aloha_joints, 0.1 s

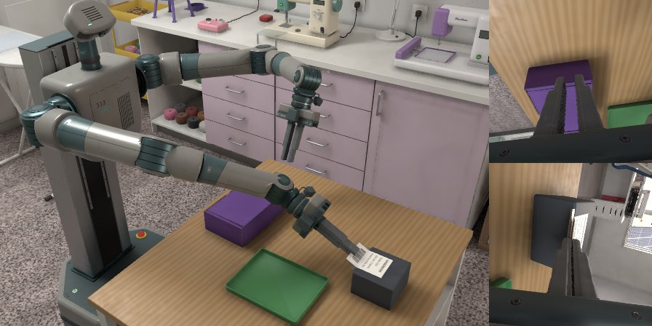R joints 93 0 -127 44 -138 37 6, 1009 -61 89, 91 -7 -42, 41 -3 91, 0. L joints 93 40 -83 81 111 -84 -54, 685 187 146, -4 -42 -91, 100 -10 0, 14. Torso joints 574. Base. Camera 1312 -1033 993, -46 71 -53, 85 53 -3
[1.626, 0.697, -1.456, 1.418, 1.935, -1.462, -0.936, 0.11, 1.626, -0.005, -2.225, 0.760, -2.401, 0.653, 0.098, 0.00, 0.574, 0.000, 0.000, 0.000]

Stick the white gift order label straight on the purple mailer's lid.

[1.626, 0.696, -1.456, 1.417, 1.935, -1.462, -0.937, 0.11, 1.625, -0.006, -2.225, 0.759, -2.389, 0.653, 0.085, 0.00, 0.574, 0.000, 0.000, 0.000]
